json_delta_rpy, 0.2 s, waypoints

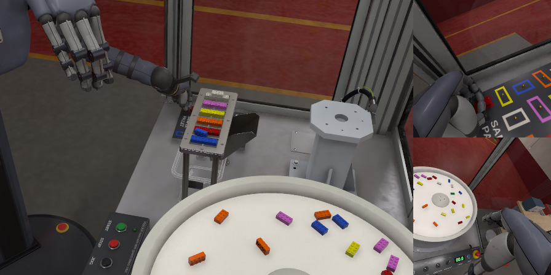R 610 -13 1381, 0 0 -100, 100 0 0, 96, tips 15 -12 123, 21 106 124, 4 106 125, -13 107 122, -28 104 102. L 124 642 737, 26 21 -94, 63 -78 0, 0, tips 18 -40 104, 20 -51 105, 6 -44 67, -10 -41 59, -21 -40 53. Base. Camera 1146 -297 1721, -55 56 -62, 68 73 6

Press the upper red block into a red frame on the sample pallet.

{"right": {"position": {"x": 0.7, "y": 2.5, "z": 0.0}, "rotation": {"roll": -0.1, "pitch": 0.0, "yaw": 0.0}}, "left": {"position": {"x": 0.1, "y": -0.1, "z": -3.7}, "rotation": {"roll": -0.4, "pitch": 0.1, "yaw": 0.0}, "grip": 0.01, "thumb": {"thumb_x": -1.0, "thumb_y": 3.0, "thumb_z": 1.5}, "index": {"index_x": -1.6, "index_y": -4.6, "index_z": 2.5}, "middle": {"middle_x": 0.0, "middle_y": -0.6, "middle_z": 1.1}, "ring": {"ring_x": 0.0, "ring_y": -0.5, "ring_z": 0.6}, "little": {"little_x": 0.5, "little_y": -0.5, "little_z": 1.1}}}
